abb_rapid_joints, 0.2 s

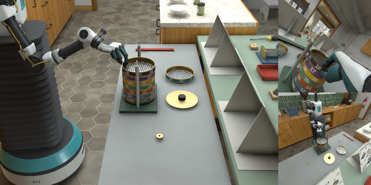R joints 19 10 100 -29 -58 39, 583 -378 186, 45 -28 -85, 69 -49 53, 1, tips 15 38 124, 24 53 125, 7 53 125, -10 43 56, -22 41 51. Torso joints 328. Base. Camera 533 -1734 878, 7 84 -54, 99 -10 -2
MoveAbsJ [19.3,9.8,100.0,-29.2,-58.3,39.5], vmax, fine, tool0;
g_MoveTo 0.6;
Set_thumb [15.0,37.7,123.9];
Set_index [23.7,53.2,125.4];
Set_middle [7.3,53.3,124.6];
Set_ring [-10.4,42.8,56.1];
Set_little [-21.9,41.4,50.7];
Set_torso [328.1];
Set_base [0.0,0.0,0.0];

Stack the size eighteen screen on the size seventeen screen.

MoveAbsJ [19.2,9.8,100.1,-29.3,-58.2,39.6], vmax, fine, tool0;
g_MoveTo 4.7;
Set_thumb [15.0,34.7,123.9];
Set_index [23.7,56.2,125.4];
Set_middle [7.3,56.3,124.6];
Set_ring [-10.7,42.3,55.9];
Set_little [-21.2,40.6,51.1];
Set_base [0.0,0.2,0.0];
